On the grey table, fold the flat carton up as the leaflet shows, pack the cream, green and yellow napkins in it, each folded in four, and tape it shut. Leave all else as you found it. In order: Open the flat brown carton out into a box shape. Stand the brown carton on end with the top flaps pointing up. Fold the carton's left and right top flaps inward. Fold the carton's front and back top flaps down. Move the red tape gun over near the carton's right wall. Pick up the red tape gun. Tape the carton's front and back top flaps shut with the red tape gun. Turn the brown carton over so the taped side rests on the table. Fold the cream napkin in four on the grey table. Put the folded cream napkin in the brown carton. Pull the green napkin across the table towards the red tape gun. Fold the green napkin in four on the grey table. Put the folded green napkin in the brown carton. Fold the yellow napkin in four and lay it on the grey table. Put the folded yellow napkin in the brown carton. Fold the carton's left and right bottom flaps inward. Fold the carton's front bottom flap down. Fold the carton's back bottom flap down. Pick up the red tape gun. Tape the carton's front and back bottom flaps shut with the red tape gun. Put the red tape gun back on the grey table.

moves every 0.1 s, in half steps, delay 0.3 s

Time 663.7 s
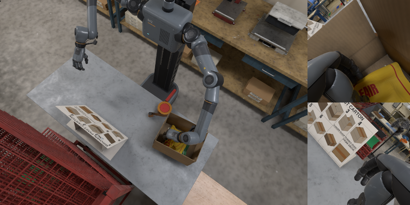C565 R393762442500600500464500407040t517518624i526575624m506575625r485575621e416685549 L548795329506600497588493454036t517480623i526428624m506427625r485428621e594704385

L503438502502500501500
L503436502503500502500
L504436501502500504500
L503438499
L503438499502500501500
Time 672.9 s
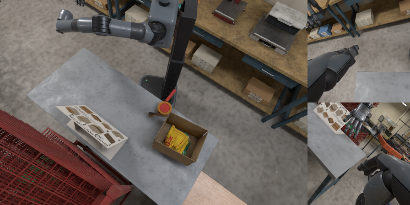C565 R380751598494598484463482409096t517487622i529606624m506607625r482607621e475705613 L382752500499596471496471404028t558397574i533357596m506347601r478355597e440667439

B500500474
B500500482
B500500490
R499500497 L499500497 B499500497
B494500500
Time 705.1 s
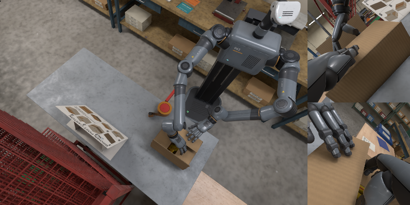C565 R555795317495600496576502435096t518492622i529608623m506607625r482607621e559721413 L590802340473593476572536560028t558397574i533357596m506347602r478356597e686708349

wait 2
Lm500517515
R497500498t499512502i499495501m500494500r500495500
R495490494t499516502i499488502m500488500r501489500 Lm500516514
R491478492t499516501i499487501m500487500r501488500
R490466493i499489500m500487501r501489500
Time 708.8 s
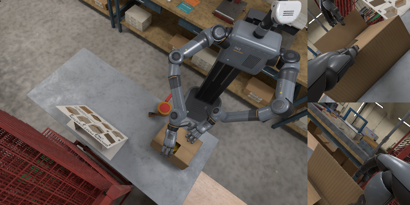C565 R536771303490594467472466410060t517509623i527585625m506585625r484585621e546721429 L590808339474594477571535561029t558397574i533356595m506346601r478355596e685713350

R499514497 Li500502502
Lr500502501
Lr500502500
Lr500501500
Lr500502500
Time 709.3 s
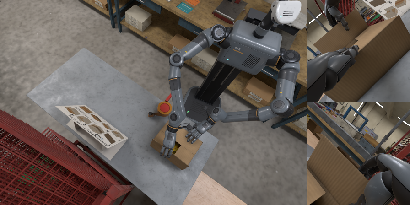C565 R536776303490594468472466410060t517509623i527585625m506585625r484585621e547724429 L590807339474594477571535561028t558397574i533357596m506347601r478355597e685713350

hold
R497504498 Li500502502
R496504495 Lr500501501
R496506495 Lr500500501
Li500502503r500501502
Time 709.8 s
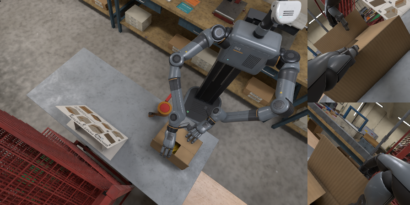C565 R536776303490594468472466410060t517509623i527585625m506585625r484585621e547724429 L590807339474594477571535561028t558397574i533357596m506347601r478357596e685712350

Lr500500501
Lm500510510r500501502
L501516503i500502502r500502503
R501502503e495494504 Li500501501r500501502
R504502508e492496512 Lr500502503
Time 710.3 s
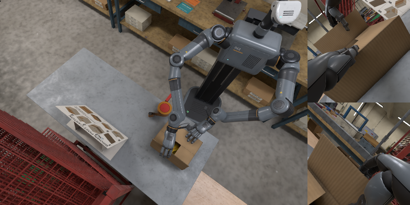C565 R536776303490594468472466410060t517509623i527585625m506585625r484585621e547724429 L590807339474594477571535561028t558397574i533357596m506347601r478356597e685712350

R510502514e489498516 Li500502502
R514504519 Lr500501502
R512502521503500499500 Lr500501501
R515504520506500499500 Lr500501501
R516504519506500499500i500499500 Lr500501501
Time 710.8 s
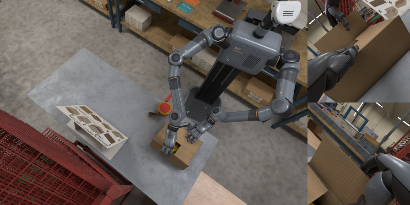C565 R538776306490594468472466410060t517509623i527585625m506585625r484585621e545724432 L590807339474594476571535561028t558397574i533357596m506347601r478356597e685713350

R518504520504500498500
R517506521505498496500i500497500
R519506522507498497500i500495500
R520508521507498497500i499492500
R518510520509498497500i499491500
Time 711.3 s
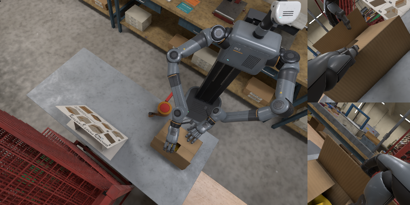C565 R542777312491595471471470409063t517509623i528590624m506585625r484585621e542722436 L589807339473593476571536561028t558397574i533357596m506347601r478356597e685713350

R519512518509498497500i499490500
R519514518509498497500i499489500
R519518518511498495500i499488500
R517520517511498495500i499488500
R516522516512498496500i499487500
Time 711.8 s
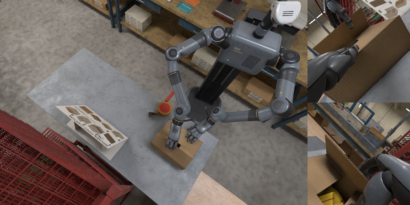C565 R546779317493597479470477407063t517508623i527589624m506586625r484585621e541721438 L589807339473593476571536561028t558397574i533357596m506347601r478356597e685713350

R514524515514498497500 Lr500500501
R513526514515500496500i499488500
R512530511515500493500i499489500
R509532508513498495500 Lr500502502
R507532507512498496500 Lr500503502
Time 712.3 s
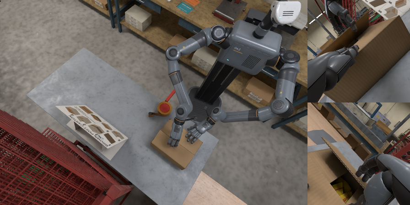C565 R550784322496599489469488406060t517508623i527585625m506585625r484585621e541720437 L589807339473593476571535561028t558397574i533357596m506347601r478355597e685713350

R505530506512500496500e506496485 Lr500502502
R502528504511500498500 Lr500501500
R500522500508498498500i500496499
R500518500i500498499
R498512499504500498500i500500499 Lm499509510r500500501
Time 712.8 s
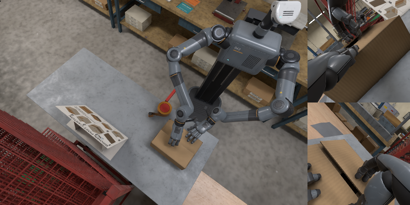C565 R552790324499600498469498405058t517508623i527579625m506585625r484585621e542719434 L589807339474594477571535561028t558397574i533357596m506347601r478356597e685713350

Ri500503500 Lr500499500
R498508499i501506501 Lr500501501
Ri501506501 Lm499509510
R498510499m500498500 Lm499508509
R497514498i500503500 Lr500501502
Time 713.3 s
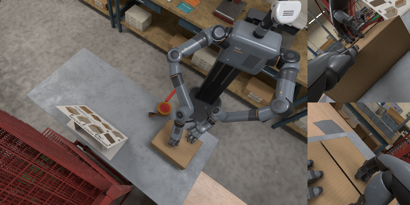C565 R552791324500600500470500405059t517509623i527581624m506586624r484585621e543720434 L590807339474594477571535561028t558397574i533357596m506347601r478355597e685713350

R497518498 Lm499509510r500501501
R498518499 Li500502503r500501502
R498518499m500498501 L500514500507502493500
L501506498507504493500m499508509
L501498496506504495500i500501501m499509509r501500500
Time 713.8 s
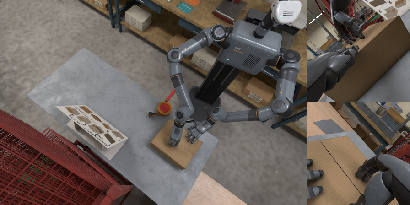C565 R552792324500600500470500405060t517509623i527585625m506586624r484585621e543720433 L590807339474594477571535561028t558397574i533357596m506347602r478356597e685713350

L500490490506504495500i500501501m499508507
L501486484505506496500i500499499m499506506e506474495
L501492477504508498500i500499498m499504503e511482495
L500500471500510500500i500499498m499501500r500500499e512498496
Rm500499502 L497504469500510500500m499499498e514506497
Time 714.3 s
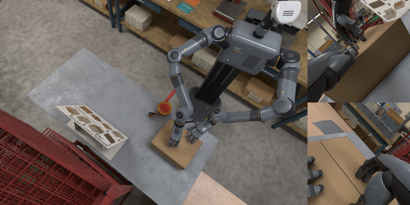C565 R552792324500600499470499405060t517509623i527585625m506585624r484585621e543720434 L590805338474594478573534559024t558397574i533359598m506354609r478356598e687711349

L497506469502510501500m499497495e511508498
L497506469502508501500m499496494
Rm500499501 L494506469502508501500m499495493
L493504471502508501500m499494491
Rt500499500 L494506469499508502500m499493490
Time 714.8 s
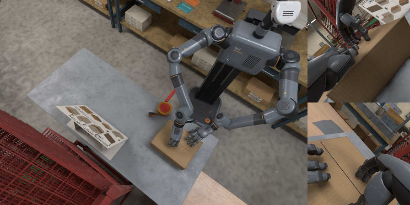C565 R552792324499600499470499405060t517509623i527585625m506585625r484585621e543721434 L590804330470593480578536551024t558397574i533357596m506355611r478356597e691711348

L494504469499508502500m500495493
Rm500500501 L493504471501508503500
L490504469m500500501
Rm500501501 L489506470500502500500m500500501
L487504474
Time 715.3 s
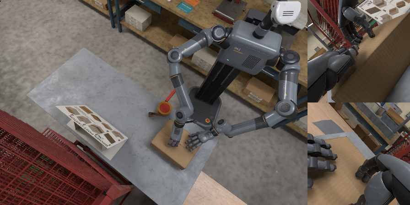C565 R552792324500600499470499405060t517508623i527585625m506584625r484585621e543720433 L588805323467593482581538545028t558397574i533357596m506347601r478356597e694717349

L488504475
Rt500501501m500502500 L489510480
L493520485
L497522491
Rm500502501 L498520496
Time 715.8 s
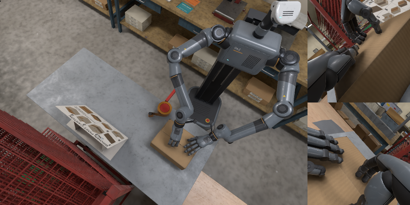C565 R552792324500600499470499405061t517508624i527585625m506584625r484585621e543720433 L586806316467593482582537544028t558397574i533357596m506347602r478356597e694723351

Ri500499500 L498520499m500501501
Rm500501501 L500520500i500501502m500502502r500500501
Rt500498499 Li500501502m500503503r500500501
Li500503504m500504504r500501502
Lm500503504r500502503
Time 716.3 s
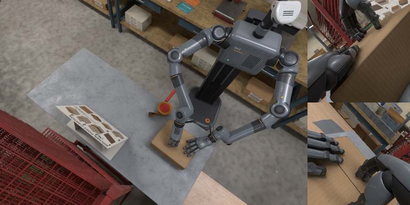C565 R552792324500600500470500405059t517510624i527585625m506586624r484585621e543720433 L585809315465592481581540544030t558397574i534355594m506345598r478354594e695730353

Rt500497500
Rm500500501 Li499504504r500502502
R499508502503498499500t500492500i500505500m500506501r500505500 L498516499m500505506r500503503
R498490503501494498500t501485499i501511500m500513501r499511500 L498518499502500497500i499504504m500505506e504522512
R495466507498490499500t501480498i501512500m500518500r499513500 L498522499501500498500i499504505m500505506r500503504e505534518
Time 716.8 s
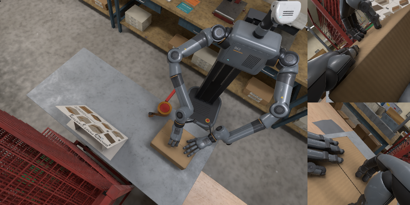C565 R552792324500600500470499405060t517509623i527585625m506586624r484585621e543721433 L585809315465592481581540544030t557397574i534356594m506345599r478354595e695731353

R490440510494484501500t500487499i501510500m500511499r499510500 L500524500m500505505r500502502
R490442522492478502500t500497500m500503499 L501524498503502495500m500505505r500502502
R486460534488474499500m500498500 L501524498r500502501
R483476546489472498500t500503501m500498500 Lm500504505r500501500
R481482560489472498500 L503524499505500493500r500501500
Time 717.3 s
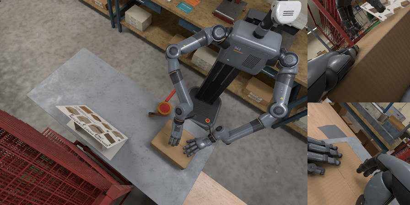C565 R551781327499600496481496402095t517490622i528600625m506602625r483600621e539714440 L585809314462590479579543543028t557397574i533357596m506347601r478356598e697737357

R480484568489474498500 Li499504504r500501500
R481488574491476499500 Lr500501499
R481488574494478498500 Lr500500498
R481492574494480498500e500442560 Lr500500497
R482492572494482498500 Lm500504504r500499496
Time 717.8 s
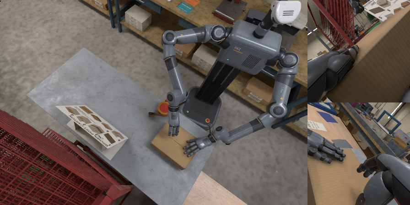C565 R546775344502599485506485401091t517493623i528600625m506600625r483600621e533704460 L585809315462590479579544543028t557397574i533357596m506347601r478356598e697738357

R482494572494480498500 Lr500498495
R483496571494480498500 Lt501500501i499504505r500500497
R487498569494482498500 Lt500500501m500505506r500502502
R489502568494480498500e512490552 Lr500502505
R492506572495476497500e512500550 Lm500506506r500501504
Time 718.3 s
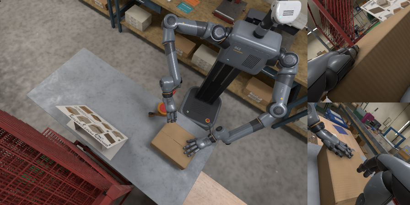C565 R542772365506598479525479405091t517493623i528600625m506600625r483600621e534690476 L585809315462590480579543543029t558397574i533357595m506346600r478354593e698738357

R493508573495474494500e513492541 Lt501501500m500505506r500501502
R493510573493476493500 Li499505506m500506506r500501502
R497510564493480493500 Lt500501500r500501502
R499510543496486495500e506500519 Lt499500500i499505505
R499508526498492496500e505510521 Lt502501500i499505505r500501501
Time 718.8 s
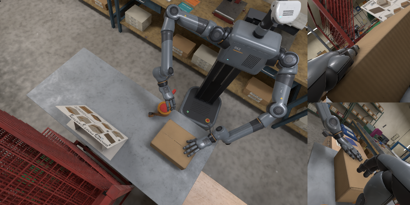C565 R540773385513596474543471414091t517493623i528600625m506600625r483600621e538687488 L585809315462590479579543543029t558397574i533357596m506346601r478355596e698738357

R498508520501494496500e503516517 L501524498t503501500r500501501
R496506519499494497500e505516521
R496506519499494497500e505514518 Lt501500500
R498508520499494497500e504510515 Lm500506506
R497508525497492498500e505514518 Lt499499499
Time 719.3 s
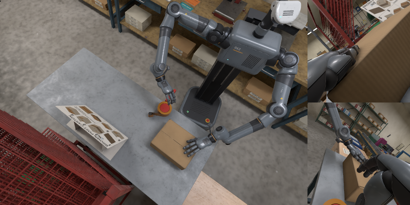C565 R540775394518595473549468419091t517493623i528600625m506600625r483600621e539688493 L585809315462590479579544543029t558397574i533357596m506347601r478355596e698738357

R499514543495488497500e510518531 Lt497499500
R500518560496484495500e513526538 Lt497499500m500506507r500502502
R498520569495480494500e517536546 Lm500507508
R499524572493478495500e521552551 Lt497499500
R501528569492476494500e525566549 Lm500506507
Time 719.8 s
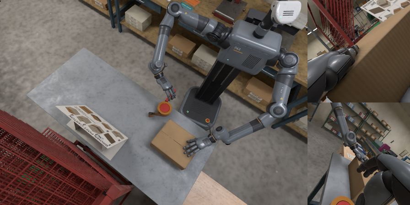C565 R541777405523593472556464426091t517493623i528600625m506600625r483600621e541692500 L585809315462590479579544543028t557396574i533357596m506347601r478355596e697738357

R498532562493474493500e521574536
R498534545493472493500e514576515
R500540524493474493500e510578500 Lt497500500m500506506
R508556503496484495500e513586492
R514566487e512572489
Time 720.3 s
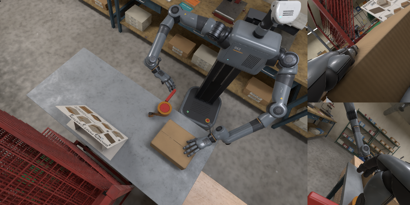C565 R541784422533590471568456441091t517493623i528600625m506600625r483600621e546706510 L585809315462590479579544543027t556396573i533357596m506347601r478355596e697738357

R521556480 Lt502501501m500506507r500502503
R522540479
R521526480 Lt503501501m500507507
R513516485 Lt501500500m500506506r500503503
R507508490 Lr501504504
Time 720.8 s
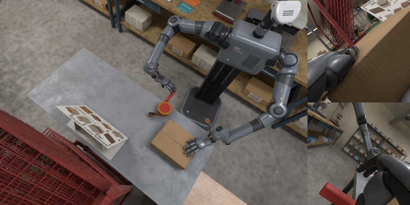C565 R545798422539588473572453449091t517493623i528600625m506600625r483600621e549726508 L585809315462590479579544543028t555396574i533357596m506347601r478355597e697738357

Lt499500500m500506506r500503503
Lt499500500r500502502
hold
R498502496 Lt501500500
R501510496
R505520493
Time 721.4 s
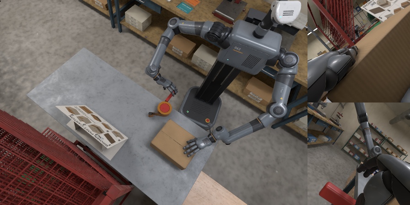C565 R548800420538588473572453449091t517493623i528600625m506600625r483600621e549727507 L585809315462590479579544543027t555396574i533357596m506347601r478356597e697738357

R508530491 Lt499500500
R510534492 L501522498
R511536491
R512538489 L503522499t501500500
R511538491
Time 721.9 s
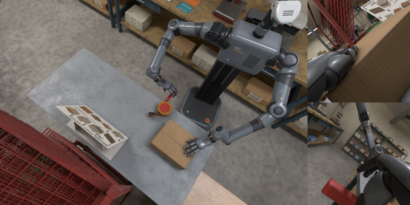C565 R549806419538588473572453449091t517493623i528600625m506600625r483600621e550731506 L585809315462590479579544543027t555396574i533357596m506347601r478356597e697738357

R510536490e500516486
R512536489 Lt499500500m500506507
R514534487 L501520498
R515534486
R515534486
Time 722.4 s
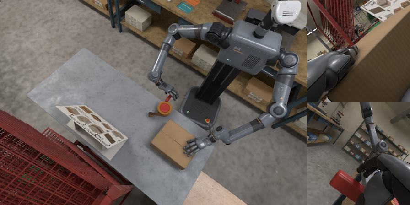C565 R553816417539588473572453449091t517493623i528600625m506600625r483600621e551737502 L585809315462590479579544543027t555396574i533357596m506347601r478356597e697737357

R515534486 Lt501500500
R514532487 Lt502500500m500506506
R512526486 Lt501500500i499504505
R512520489 Lt499500500
R508516491 Lt498500500
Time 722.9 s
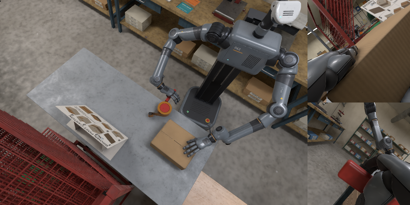C565 R557824414539588473572453449091t517493623i528600625m506600625r483600621e554744498 L585809315462590479579543543027t555396574i533357596m506347602r478356597e697737357

R505510493 Li499504504
Lt500500501i499503504
Lt502501500
Lt501500500
Lt499500500i499507507
